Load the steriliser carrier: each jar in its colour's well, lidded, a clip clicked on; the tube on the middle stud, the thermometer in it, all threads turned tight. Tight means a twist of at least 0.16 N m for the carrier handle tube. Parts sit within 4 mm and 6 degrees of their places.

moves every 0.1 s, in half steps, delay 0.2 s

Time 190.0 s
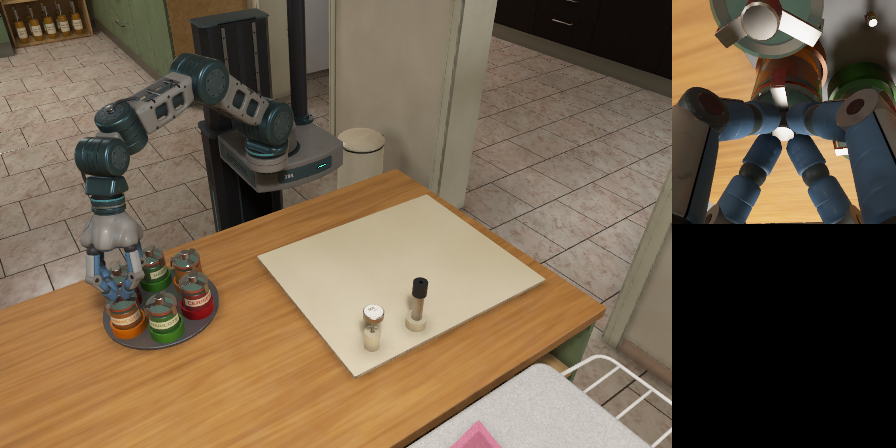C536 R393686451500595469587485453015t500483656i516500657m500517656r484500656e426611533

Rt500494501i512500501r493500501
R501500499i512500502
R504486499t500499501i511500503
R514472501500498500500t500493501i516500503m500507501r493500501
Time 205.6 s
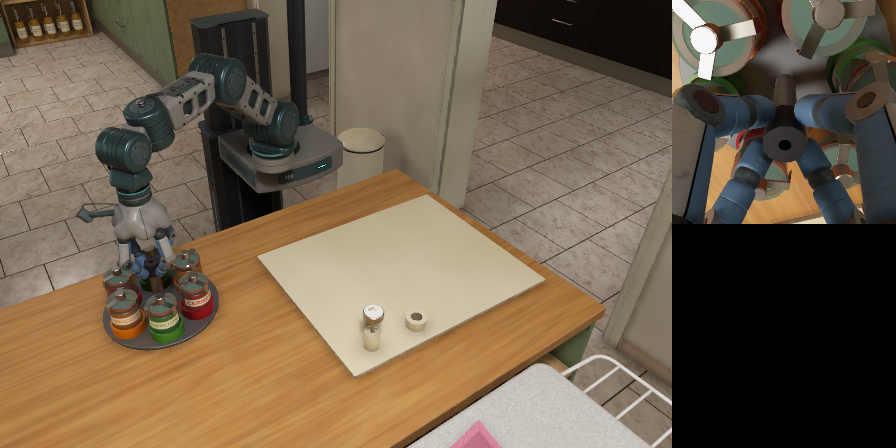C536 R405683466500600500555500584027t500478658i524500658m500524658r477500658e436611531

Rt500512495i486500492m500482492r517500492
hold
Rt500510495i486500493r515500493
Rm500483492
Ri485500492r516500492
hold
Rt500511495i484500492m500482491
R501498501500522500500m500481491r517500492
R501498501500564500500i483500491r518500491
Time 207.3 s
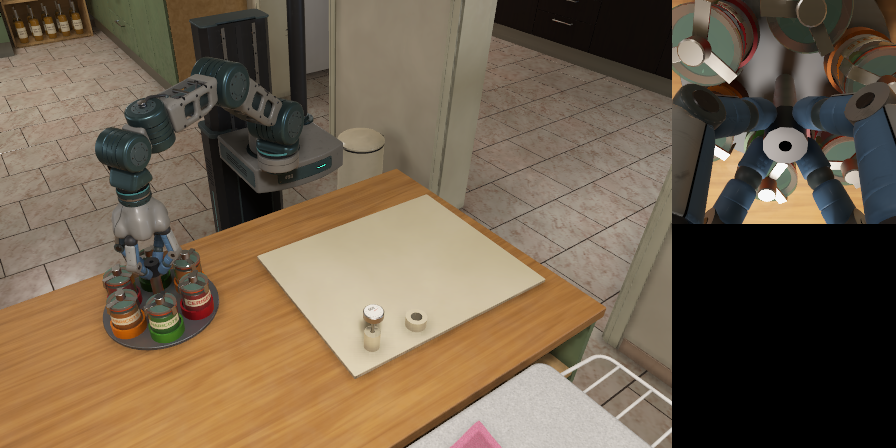C536 R405683466500600500598500482024t500479657i522500657m500522657r479500657e438612530

R501498499500608500500
R501498499500608500500
R501498499500610500500e506512497
R501498499500610500500
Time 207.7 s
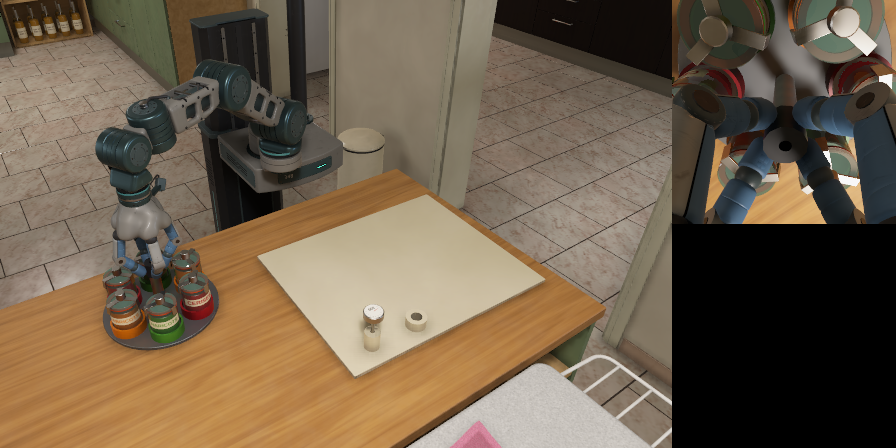C536 R405683466500600500549500413024t500479657i522500657m500522657r479500657e438614530

R501498499500608500500
R501498499500608500500
R500498497499608499500
R500498497499608499500
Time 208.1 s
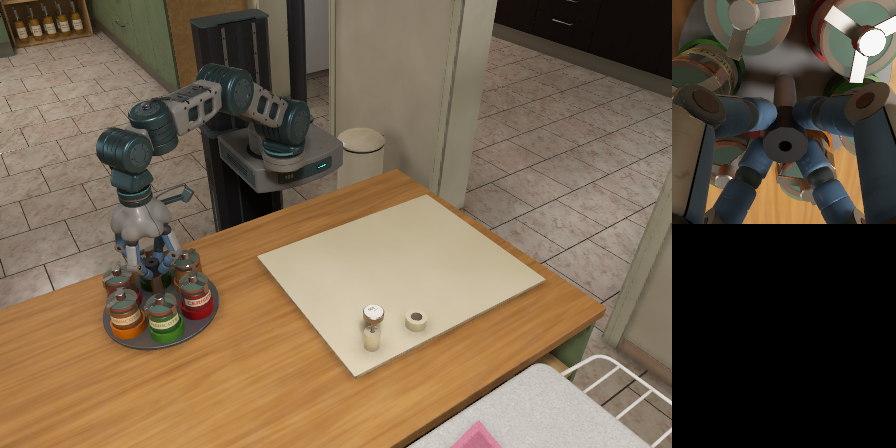C536 R405683466500600500482500402024t500479657i522500657m500522657r479500657e440616529

R500498497499608501500
R500498497499610501500
R500498497500610500500
R499498499499608499500
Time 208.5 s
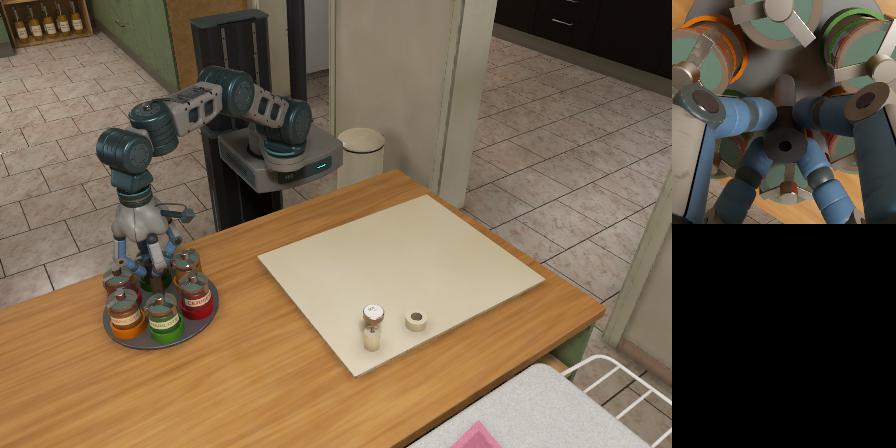C536 R406683466500600501413500451024t500480657i522500656m500522657r479500657e440617529

R499496499497608500500e503510503
R499496499499608501500
R499498499500610500500
R499496499500610500500
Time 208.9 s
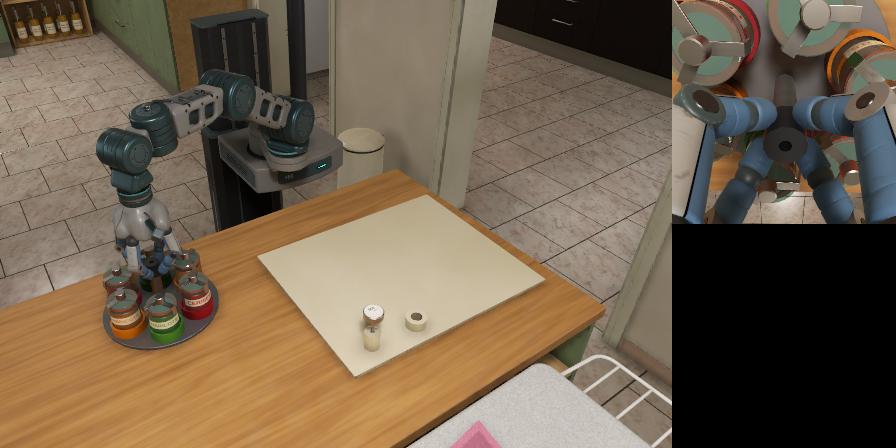C536 R406683466500600500404500526024t500480657i522500656m500522657r479500657e440619529

R500496500499608501500
R500496500499608501500
R499496501499608501500e501500501
R499496501500610500500
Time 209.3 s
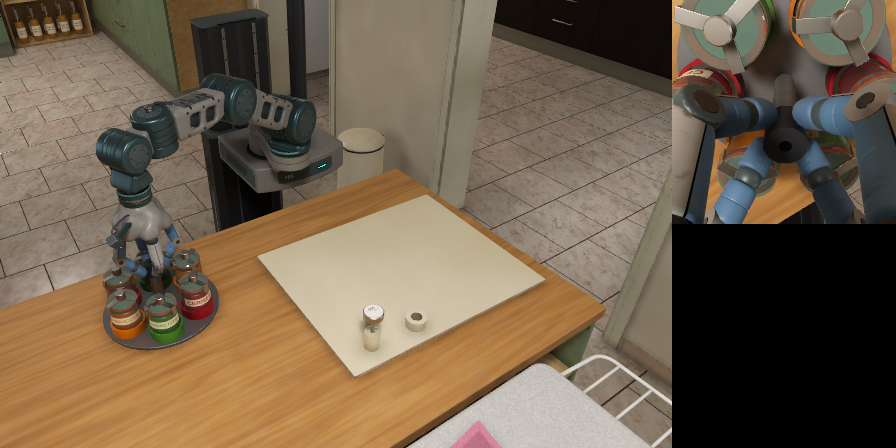C536 R406683466500600500450500587024t500480657i522500657m500523657r479500657e441621528

R499496501500586500500e500500500
R500496500500544500500
hold
hold
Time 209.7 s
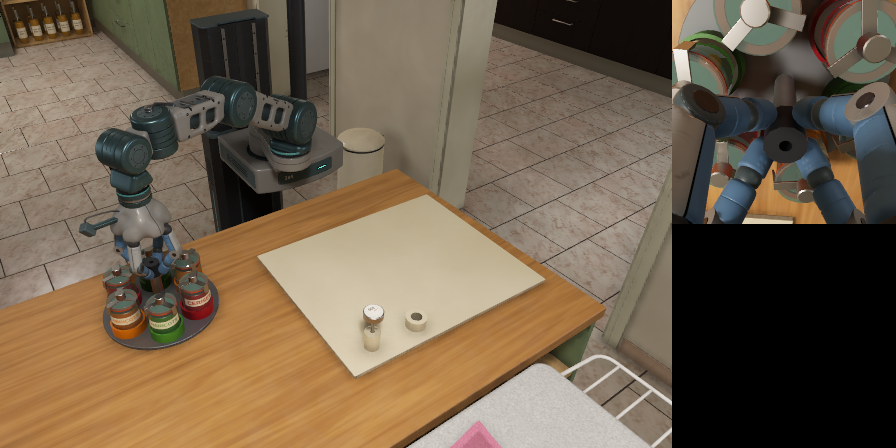C536 R406683466500600501511499599024t500480657i522500657m500522657r479500657e441622528

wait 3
R500494503
R500492503
hold
Rt500513494i479501489m499477488r521501489
hold
hold
R501492501499498501500t500507497i489501495m500488495r511501495
R501492501499494501500t500500499i500500499m500501500r499500500
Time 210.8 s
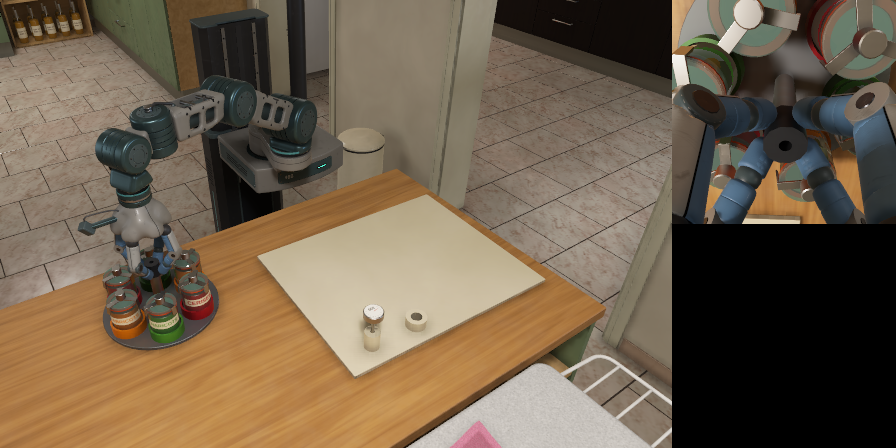C536 R406683466500600501516499599024t500479657i522500657m500522657r479500657e441622528

R500494503500482500500t500498500i502500500m500502500r498500500
R499496501500464500500t500496500i504500500m500504500r496500500
R500502500500432500500t500491500i508500500m500508500r492500500
R500504500500402500500t500491500i507500500m500507500r492500500e499502501
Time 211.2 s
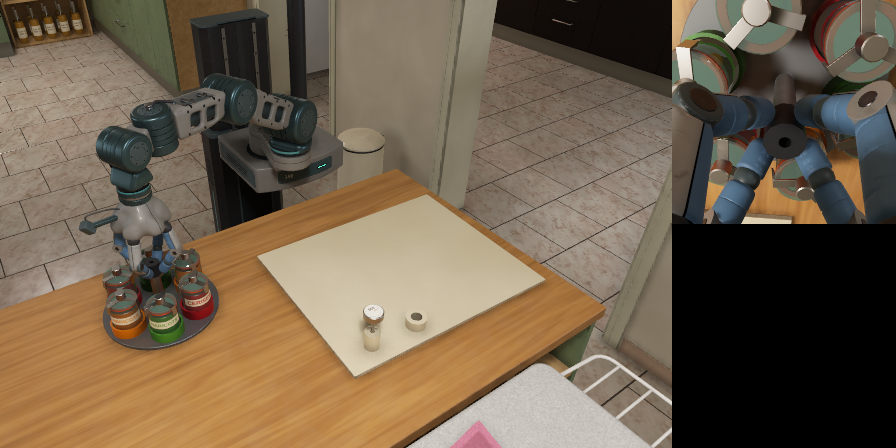C536 R405682466500600500507500600028t500477657i524500657m500524658r476500657e441621529

R501502501500388500500t500495500m500504500r495500500
R501500501500384500500
R500500500500384500500i501500501
R500500500500384500500
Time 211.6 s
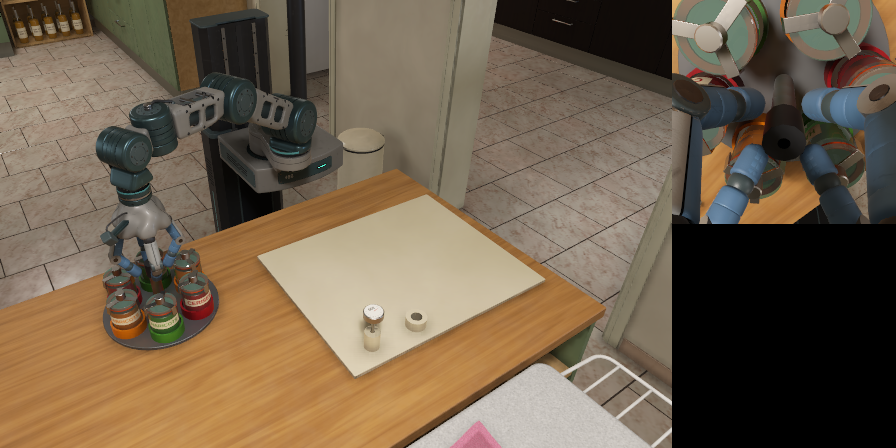C536 R406682466500600500442500581043t500469657i531500657m500531658r469500657e441620529

R500500500501384501500e500490497
R500500500501386501500
R500500500500384500500
R499500501500384500500
